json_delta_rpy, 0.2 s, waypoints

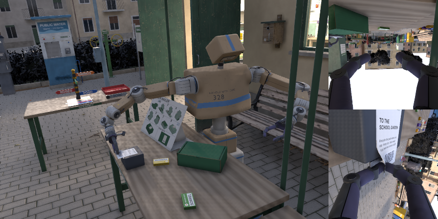R 133 -750 119, 85 7 -53, 53 5 85, 0, tips 0 -4 145, 0 7 146. L 488 10 194, 18 -93 -31, 98 20 -5, 44, tips 0 31 146, 0 -30 147. Base. Camera 1433 -866 800, -90 29 -33, 33 94 -8

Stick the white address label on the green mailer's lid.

{"right": {"position": {"x": -1.0, "y": 0.0, "z": 1.5}, "rotation": {"roll": 0.0, "pitch": 0.1, "yaw": 0.0}, "thumb": {"thumb_x": 0.0, "thumb_y": 13.0, "thumb_z": -7.3}, "index": {"index_x": 0.0, "index_y": -22.6, "index_z": -12.6}}, "left": {"position": {"x": 0.0, "y": 0.1, "z": 0.0}, "rotation": {"roll": 0.0, "pitch": 0.1, "yaw": 0.0}, "thumb": {"thumb_x": 0.0, "thumb_y": -0.3, "thumb_z": 0.0}, "index": {"index_x": 0.0, "index_y": -0.3, "index_z": -0.1}}}
